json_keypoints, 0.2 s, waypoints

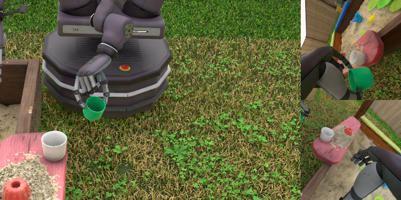R 592 -387 468, 0 0 -100, 100 0 0, 114, tips 15 -24 137, 21 109 141, 4 109 141, -13 110 136, -28 111 118. L 723 -94 427, 45 12 -88, -39 92 -7, 35, tips 15 -6 140, 15 -75 140, 7 -37 66, -9 -37 57, -23 -35 52. Camera 1827 -153 1204, -81 17 -56, 14 99 10
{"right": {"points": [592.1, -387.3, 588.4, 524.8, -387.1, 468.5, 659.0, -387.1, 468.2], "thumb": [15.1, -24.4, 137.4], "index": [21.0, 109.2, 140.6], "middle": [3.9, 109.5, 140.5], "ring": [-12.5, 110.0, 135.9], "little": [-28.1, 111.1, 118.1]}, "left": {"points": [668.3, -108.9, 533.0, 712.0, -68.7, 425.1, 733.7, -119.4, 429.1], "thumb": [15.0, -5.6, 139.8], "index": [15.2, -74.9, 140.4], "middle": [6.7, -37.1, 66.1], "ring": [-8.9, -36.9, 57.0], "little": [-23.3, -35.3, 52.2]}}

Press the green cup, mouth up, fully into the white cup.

{"right": {"points": [591.9, -387.1, 588.4, 524.7, -387.0, 468.4, 658.9, -386.9, 468.3]}, "left": {"points": [694.1, -173.7, 542.3, 760.7, -132.9, 449.0, 773.7, -171.1, 450.3], "thumb": [15.3, -18.6, 138.7], "index": [16.2, -59.7, 137.3], "middle": [6.8, -37.2, 66.0], "ring": [-8.9, -36.3, 57.5], "little": [-23.3, -35.1, 52.2]}}
